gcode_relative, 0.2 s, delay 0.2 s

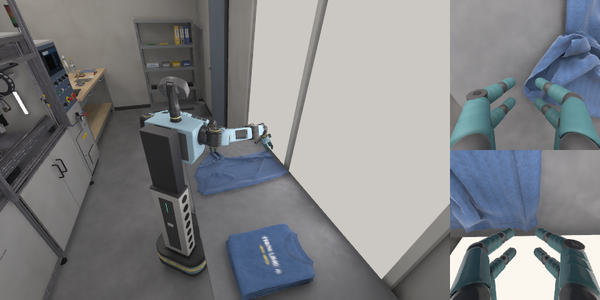R 639 -466 866, 27 -34 -90, 79 62 0, 30, tips 19 -23 131, 19 23 131, -19 23 131, -19 -23 131. L 447 -49 862, 2 -4 -100, -96 -27 0, 30, tips 19 23 131, 19 -23 131, -19 -24 131, -19 24 131. Base. Camera -839 -681 1810, 77 32 -56, 39 -92 1

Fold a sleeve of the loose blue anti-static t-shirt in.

T1 G91 G1 X-2.9 Y-4.7 Z11.5 A0.6 B0.7 C0.0 S30.3
T2 G91 G1 X-7.0 Y2.5 Z13.5 A0.1 B0.2 C2.1 S29.8
